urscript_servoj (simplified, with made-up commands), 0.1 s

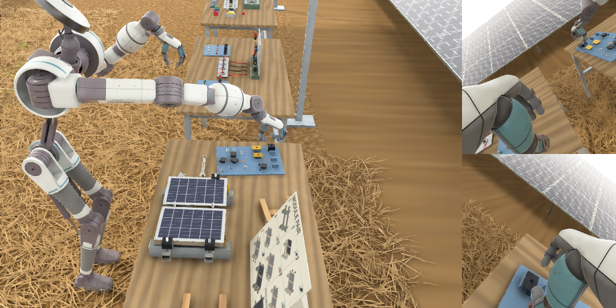R joints 110 -3 -129 41 91 -37 51, 987 100 63, 0 1 -100, 100 10 0, 26, tips 24 26 133, 25 90 135, 9 54 93. L joints 4 56 49 133 69 -96 14, 444 524 291, 0 1 -100, -100 0 0, 40, tips 21 -28 153, 33 -89 155, 9 -88 155. Torso joints 504. Base. Camera 807 -1739 1232, -1 83 -56, 100 3 2
right: servoj([1.9268, -0.0564, -2.2507, 0.7126, 1.5909, -0.6531, 0.8972])
right: rq_move(198)
right: set_thumb([0.024, 0.026, 0.133])
right: set_index([0.025, 0.090, 0.135])
right: set_middle([0.009, 0.054, 0.093])
left: servoj([0.0615, 0.9769, 0.8540, 2.3161, 1.2069, -1.6832, 0.2508])
left: rq_move(169)
left: set_thumb([0.021, -0.028, 0.153])
left: set_index([0.033, -0.089, 0.155])
left: set_middle([0.009, -0.088, 0.155])
set_torso([0.504])
set_base([0.000, 0.000, 0.0000])

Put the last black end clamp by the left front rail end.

right: servoj([1.8804, -0.0525, -2.1851, 0.6787, 1.5204, -0.6643, 0.8867])
right: rq_move(199)
right: set_index([0.025, 0.091, 0.135])
right: set_middle([0.009, 0.054, 0.092])
left: servoj([0.0626, 0.9776, 0.8557, 2.3163, 1.2085, -1.6841, 0.2512])
left: rq_move(170)
